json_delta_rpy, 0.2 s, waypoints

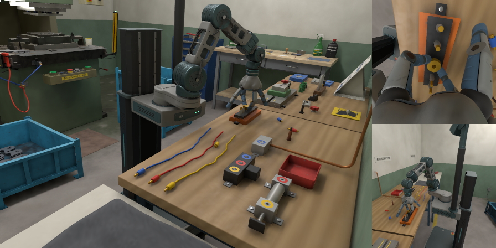R 314 323 63, 0 0 -100, 91 -42 0, 26, tips 0 -22 157, 109 0 150, 0 23 157, -109 0 150. Base. Camera 1023 -812 492, -66 65 -39, 68 73 5

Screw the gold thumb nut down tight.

{"arm": {"position": {"x": -0.3, "y": -1.2, "z": 0.9}, "rotation": {"roll": 0.0, "pitch": 0.0, "yaw": -22.5}, "grip": 0.07, "thumb": {"thumb_x": 0.0, "thumb_y": 5.0, "thumb_z": -2.0}, "index": {"index_x": -2.0, "index_y": 0.0, "index_z": 1.0}, "middle": {"middle_x": 0.0, "middle_y": -9.0, "middle_z": -3.0}, "ring": {"ring_x": 2.0, "ring_y": 0.0, "ring_z": 1.0}}, "base": {"forward": -0.1, "left": 0.0, "turn_left": 0.0}}
